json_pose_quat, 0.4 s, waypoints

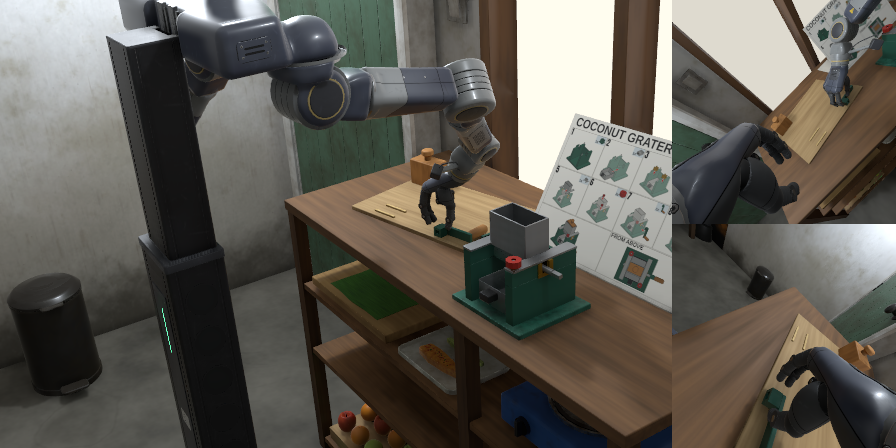R 499 69 48, 0 0 -100, -19 98 0, 38, tips 15 20 125, 24 73 126, 6 73 125, -10 40 66, -22 39 59. L 303 334 307, 0 0 -100, -98 20 0, 33, tips 15 -23 124, 23 -71 126, 7 -71 126, -10 -41 66, -21 -39 60. Base. Camera -478 -1396 870, 40 82 -42, 87 -48 -10
{"right": {"position": [0.499, 0.069, 0.048], "rotation": [0.001, -0.097, 0.995, 0.001], "gripper": 0.038, "thumb": [0.015, 0.020, 0.125], "index": [0.024, 0.073, 0.126], "middle": [0.006, 0.073, 0.125], "ring": [-0.010, 0.040, 0.066], "little": [-0.022, 0.039, 0.059]}, "left": {"position": [0.303, 0.334, 0.307], "rotation": [0.000, 0.631, -0.776, 0.003], "gripper": 0.033, "thumb": [0.015, -0.023, 0.124], "index": [0.023, -0.071, 0.126], "middle": [0.007, -0.071, 0.126], "ring": [-0.010, -0.041, 0.066], "little": [-0.021, -0.039, 0.060]}, "base": [0.000, 0.000, 0.000]}

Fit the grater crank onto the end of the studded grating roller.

{"right": {"position": [0.498, 0.067, 0.048], "little": [-0.021, 0.039, 0.059]}, "left": {"position": [0.303, 0.334, 0.306], "middle": [0.007, -0.070, 0.126], "ring": [-0.010, -0.041, 0.065]}}
